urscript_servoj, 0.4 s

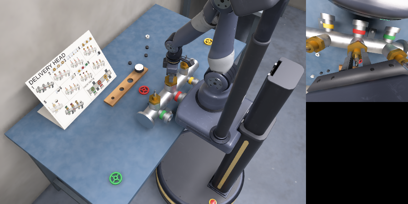R joints -6 14 132 0 35 158, 281 22 978, 0 0 -100, -47 89 0, 26. Torso joints 578. Base. Camera -166 812 2026, 33 -48 -81, -81 -59 2
servoj([-0.0993, 0.2357, 2.2983, -0.0022, 0.6112, 2.7590])
rq_move(195)
set_torso([0.578])
set_base([0.000, 0.000, 0.0000])

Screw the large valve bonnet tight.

servoj([-0.1011, 0.2367, 2.2979, -0.0027, 0.6107, 2.7611])
rq_move(161)
